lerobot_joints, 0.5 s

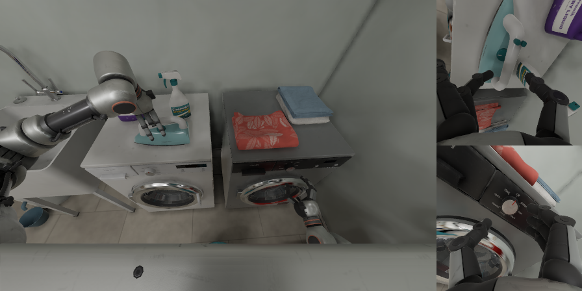R joints -30 49 -24 96 -116 -47 -157, 406 -366 777, 100 7 0, 5 -74 67, 62, tips 0 -41 145, 23 38 146, 0 39 146, -23 38 146. L joints 67 50 -62 128 59 -102 -90, 584 270 1042, 41 6 -91, 83 37 41, 56, tips 0 38 145, 23 -102 129, 0 -36 146, -23 -101 131. Torso joints 705. Base. Head 0 52. Camera 125 0 1428, 61 0 -79, 0 -100 0
{"right_j1.pos": -30.4, "right_j2.pos": 48.8, "right_j3.pos": -24.0, "right_j4.pos": 96.1, "right_j5.pos": -115.6, "right_j6.pos": -46.6, "right_j7.pos": -156.7, "right_grip.pos": 49, "right_thumb_x.pos": 0.0, "right_thumb_y.pos": -41.0, "right_thumb_z.pos": 145.0, "right_index_x.pos": 23.0, "right_index_y.pos": 38.1, "right_index_z.pos": 146.1, "right_middle_x.pos": 0.0, "right_middle_y.pos": 39.0, "right_middle_z.pos": 146.5, "right_ring_x.pos": -23.0, "right_ring_y.pos": 38.4, "right_ring_z.pos": 146.2, "left_j1.pos": 67.2, "left_j2.pos": 50.1, "left_j3.pos": -62.0, "left_j4.pos": 128.4, "left_j5.pos": 59.5, "left_j6.pos": -101.9, "left_j7.pos": -89.7, "left_grip.pos": 45, "left_thumb_x.pos": 0.0, "left_thumb_y.pos": 37.8, "left_thumb_z.pos": 144.7, "left_index_x.pos": 23.0, "left_index_y.pos": -102.5, "left_index_z.pos": 129.0, "left_middle_x.pos": 0.0, "left_middle_y.pos": -36.2, "left_middle_z.pos": 146.4, "left_ring_x.pos": -23.0, "left_ring_y.pos": -100.6, "left_ring_z.pos": 131.0, "t1.pos": 705.4, "forward.pos": 0.0, "left.pos": 0.0, "turn_left.pos": 0.0, "pan.pos": 0.0, "tilt.pos": 52.1}

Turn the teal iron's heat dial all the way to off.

{"right_j1.pos": -30.4, "right_j2.pos": 48.8, "right_j3.pos": -24.0, "right_j4.pos": 96.0, "right_j5.pos": -115.7, "right_j6.pos": -46.6, "right_j7.pos": -156.6, "right_grip.pos": 50, "right_thumb_x.pos": 0.0, "right_thumb_y.pos": -40.9, "right_thumb_z.pos": 145.1, "right_index_x.pos": 23.0, "right_index_y.pos": 38.0, "right_index_z.pos": 146.0, "right_middle_x.pos": 0.0, "right_middle_y.pos": 39.7, "right_middle_z.pos": 146.2, "right_ring_x.pos": -23.0, "right_ring_y.pos": 37.9, "right_ring_z.pos": 146.2, "left_j1.pos": 71.1, "left_j2.pos": 47.1, "left_j3.pos": -62.9, "left_j4.pos": 117.4, "left_j5.pos": 70.6, "left_j6.pos": -102.4, "left_j7.pos": -104.7, "left_grip.pos": 45, "left_thumb_x.pos": 0.0, "left_thumb_y.pos": 38.6, "left_thumb_z.pos": 144.9, "left_index_x.pos": 23.0, "left_index_y.pos": -102.6, "left_index_z.pos": 128.9, "left_middle_x.pos": 0.0, "left_middle_y.pos": -36.6, "left_middle_z.pos": 146.4, "left_ring_x.pos": -23.0, "left_ring_y.pos": -103.6, "left_ring_z.pos": 128.0, "t1.pos": 705.8, "forward.pos": 0.0, "left.pos": 0.2, "turn_left.pos": 0.0, "pan.pos": 0.1, "tilt.pos": 52.1}
